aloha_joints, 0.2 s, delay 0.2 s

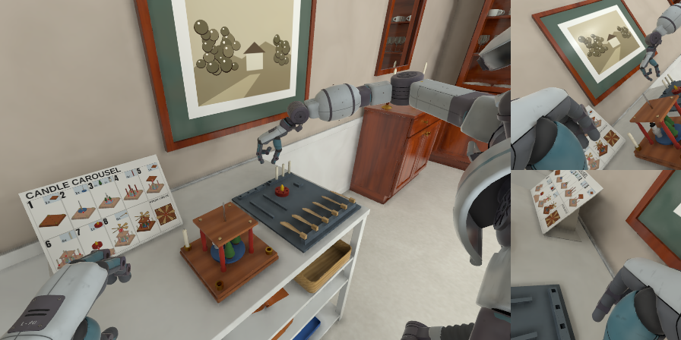R joints 122 49 -106 94 86 -38 12, 834 -181 167, 4 4 -100, 80 59 5, 16, tips 21 32 153, 23 83 155, 9 54 93. L joints 28 50 43 99 104 -89 -46, 559 600 295, 37 -35 -86, -61 60 -51, 62, tips 22 -17 153, 30 -99 154, 6 -99 154. Torso joints 449. Camera 224 640 664, 56 -68 -47, -77 -63 -2
[0.495, 0.877, 0.748, 1.723, 1.813, -1.546, -0.804, 0.52, 0.022, -0.017, 0.153, 0.030, -0.099, 0.154, 0.006, -0.099, 0.154, 2.131, 0.852, -1.857, 1.635, 1.494, -0.667, 0.208, 0.14, 0.021, 0.032, 0.153, 0.023, 0.083, 0.155, 0.009, 0.054, 0.093, 0.449]

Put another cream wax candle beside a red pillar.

[0.496, 0.879, 0.747, 1.722, 1.813, -1.545, -0.804, 0.52, 0.022, -0.017, 0.153, 0.030, -0.100, 0.155, 0.006, -0.099, 0.155, 2.121, 0.938, -1.876, 1.613, 1.476, -0.653, 0.218, 0.13, 0.021, 0.032, 0.153, 0.022, 0.083, 0.155, 0.009, 0.054, 0.093, 0.448]
